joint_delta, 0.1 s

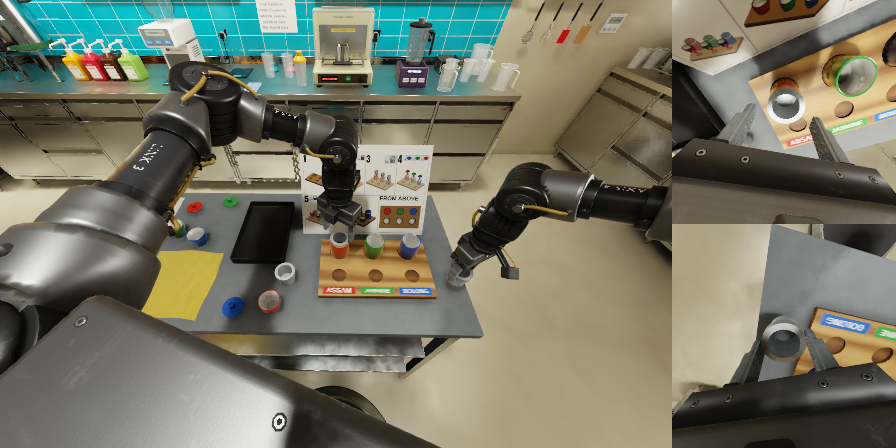R joints 96 21 -115 92 -67 4 116, 545 -183 94, 0 0 -100, -71 70 0, 56. L joints 99 20 -113 95 -69 7 149, 535 169 125, -1 0 -100, -26 -97 1, 76. Torso joints 842. Base. Head 20 49. Camera 124 26 655, 62 23 -75, 34 -94 0

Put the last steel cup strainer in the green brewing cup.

R535496520510469532512496 L515545502575494487531500 T499 B500500500
